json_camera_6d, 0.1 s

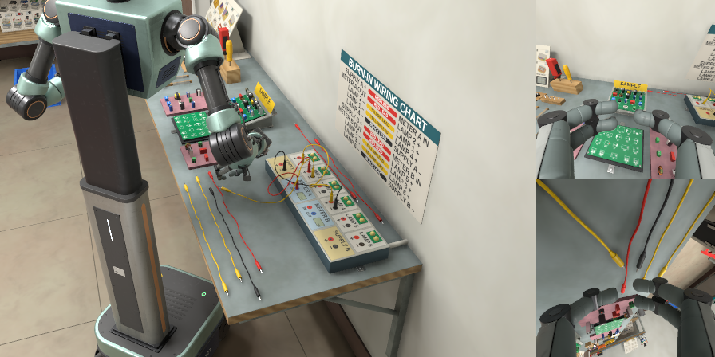R -148 -10 1936, -49 46 74, -81 8 -58, 18, tips 0 -18 130, 12 17 131, -12 17 130. L -391 -434 2083, 82 -1 57, 49 51 -70, 18, tips 0 18 130, 12 -17 130, -12 -17 130. Base. Camera 1197, 0 -81 -59
{"right": {"position": [-0.148, -0.010, 1.936], "rotation": [0.326, 0.883, -0.337, -0.809, 0.077, -0.583], "gripper": 0.018, "thumb": [0.000, -0.018, 0.130], "index": [0.012, 0.017, 0.131], "middle": [-0.012, 0.017, 0.130]}, "left": {"position": [-0.391, -0.434, 2.083], "rotation": [0.284, -0.860, -0.425, 0.492, 0.511, -0.705], "gripper": 0.018, "thumb": [0.000, 0.018, 0.130], "index": [0.012, -0.017, 0.130], "middle": [-0.012, -0.017, 0.130]}, "base": [0.000, 0.000, 0.000]}

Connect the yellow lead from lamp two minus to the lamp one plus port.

{"right": {"position": [-0.147, -0.017, 1.930], "rotation": [0.328, 0.883, -0.335, -0.808, 0.078, -0.583], "gripper": 0.018, "thumb": [0.000, -0.018, 0.130], "index": [0.012, 0.017, 0.131], "middle": [-0.012, 0.016, 0.130]}, "left": {"position": [-0.390, -0.434, 2.083], "rotation": [0.286, -0.859, -0.426, 0.492, 0.513, -0.703], "gripper": 0.019, "thumb": [0.000, 0.019, 0.129], "index": [0.012, -0.017, 0.131], "middle": [-0.012, -0.017, 0.131]}, "base": [0.000, 0.000, 0.000]}
